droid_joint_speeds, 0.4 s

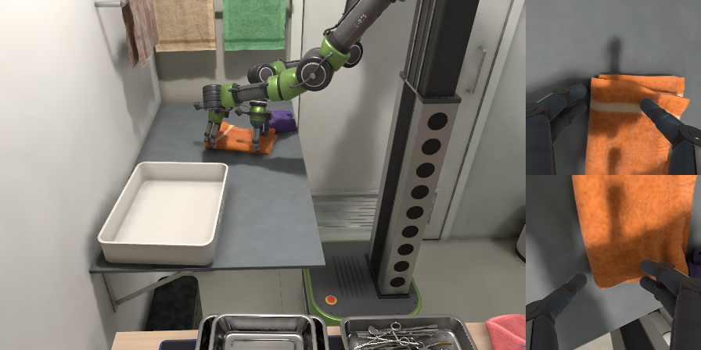R joints -27 2 89 21 -73 130, 440 -21 51, -6 -21 -98, -26 -94 22, 65, tips 0 -42 146, 12 41 147, -12 40 147. L joints -18 28 47 57 -69 68, 610 -70 52, 19 -27 -94, -28 -94 21, 65, tips 0 42 146, 12 -41 146, -12 -41 146. Torso joints 845. Base. Camera 465 1296 781, -2 -83 -56, -100 3 -1

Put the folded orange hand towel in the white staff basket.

[-0.01, 0.03, -0.18, 0.00, 0.13, -0.04, 0.53, 0.000, 0.011, 0.000, 0.000, -0.011, 0.000, 0.000, -0.011, 0.000, 0.00, 0.12, -0.37, 0.12, 0.11, -0.27, 0.52, 0.000, -0.011, 0.000, 0.000, 0.011, 0.000, 0.000, 0.011, 0.000, 0.000, 0.000, 0.000, 0.000]
